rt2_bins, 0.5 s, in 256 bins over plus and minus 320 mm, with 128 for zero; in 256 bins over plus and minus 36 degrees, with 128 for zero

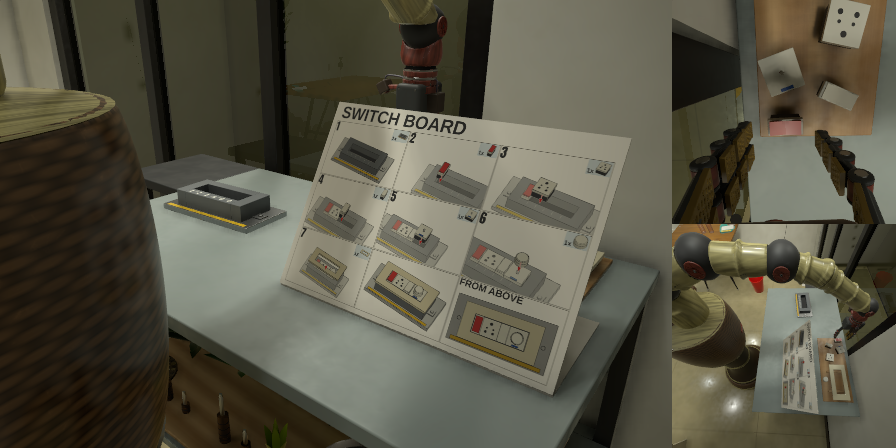R 813 -177 95, -1 0 -100, -98 22 1, 66. Base. Camera -180 -470 399, 84 40 -37, 42 -91 0

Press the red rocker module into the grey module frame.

0 127 128 123 128 126 128 142 128 128 128
